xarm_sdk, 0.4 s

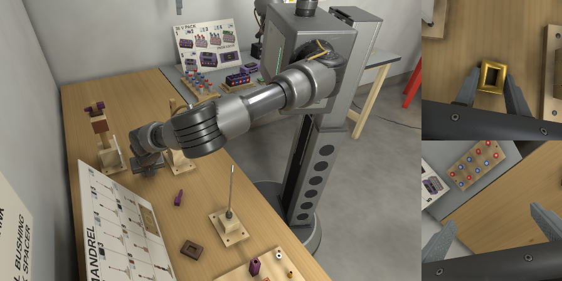R 472 -422 442, 0 0 -100, 0 100 0, 110. L 594 184 16, 13 -46 -88, -96 -28 0, 36. Base. Camera 398 895 724, -4 -78 -63, -100 5 0
right.set_servo_cartesian([471.7, -422.0, 441.8, 180.0, 0.0, 180.0])
right.set_gripper_position(850)
left.set_servo_cartesian([593.7, 184.4, 15.9, -179.9, -28.6, -73.9])
left.set_gripper_position(275)
base.move(0.0, 0.0, 0.0)

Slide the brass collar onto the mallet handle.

right.set_servo_cartesian([471.8, -422.0, 441.8, 180.0, 0.0, 180.0])
left.set_servo_cartesian([592.2, 183.6, 50.0, -179.4, -28.7, -73.6])
left.set_gripper_position(198)
base.move(0.1, 0.0, 0.0)
